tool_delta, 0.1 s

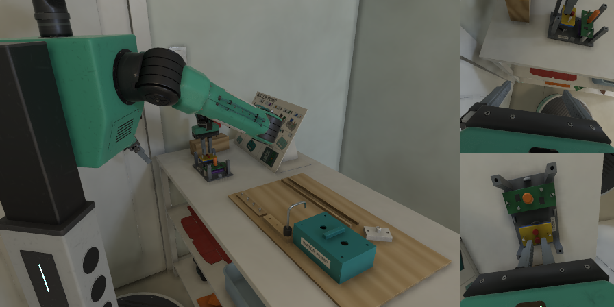R -121 531 1263, 1 100 -1, -89 0 -46, 17. L -380 514 1191, 46 85 24, 46 0 -89, 110. Base. Camera 610, -1 40 92, 100 3 0

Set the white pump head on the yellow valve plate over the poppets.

R532489470500499498500 L500500500 B500500500
